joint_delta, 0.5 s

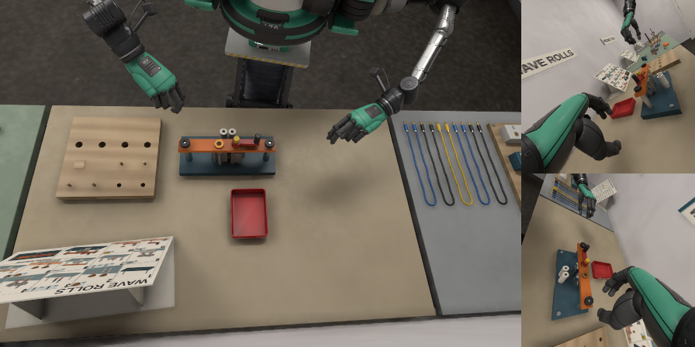R joints 99 87 -82 126 113 -64 -28, 380 -227 273, 7 2 -100, 43 90 5, 30, tips 15 24 124, 23 69 125, 6 69 125, -10 40 66, -21 39 59. L joints 91 114 -109 136 144 -26 -78, 338 243 175, 32 -39 -87, -55 67 -50, 50, tips 15 -14 124, 24 -79 126, 6 -79 126, -10 -41 66, -22 -39 59. Torso joints 319. Base. Camera 827 5 924, -41 3 -91, -13 99 9

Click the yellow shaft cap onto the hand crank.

R502511510480518473478501t500499500m500500500r500500500l500500500 L499500501500499500501501t500500500i500499500r500500500l500500500 B500500500
